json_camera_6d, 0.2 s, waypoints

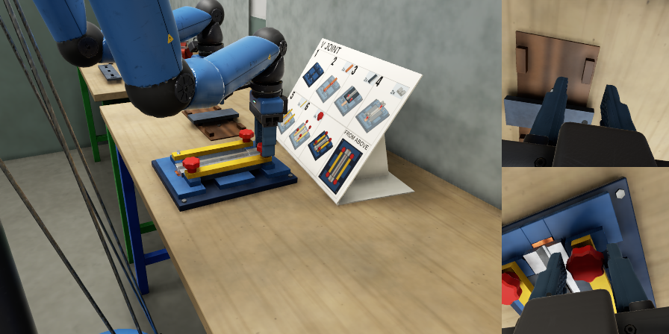R 32 -48 925, -1 89 45, 27 44 -86, 44. L -106 -184 1112, -1 89 45, -90 20 -40, 37. Base. Camera 1303, 1 -89 -45
{"right": {"position": [0.032, -0.048, 0.925], "rotation": [0.962, -0.115, 0.246, 0.271, 0.440, -0.856], "gripper": 0.044}, "left": {"position": [-0.106, -0.184, 1.112], "rotation": [0.444, 0.410, -0.797, -0.896, 0.196, -0.398], "gripper": 0.037}, "base": [0.000, 0.000, 0.000]}

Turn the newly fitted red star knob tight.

{"right": {"position": [0.032, -0.048, 0.925], "rotation": [0.710, -0.313, 0.631, 0.704, 0.328, -0.630], "gripper": 0.044}, "left": {"position": [-0.106, -0.184, 1.112], "rotation": [0.444, 0.410, -0.797, -0.896, 0.196, -0.398], "gripper": 0.037}, "base": [0.000, 0.000, 0.000]}
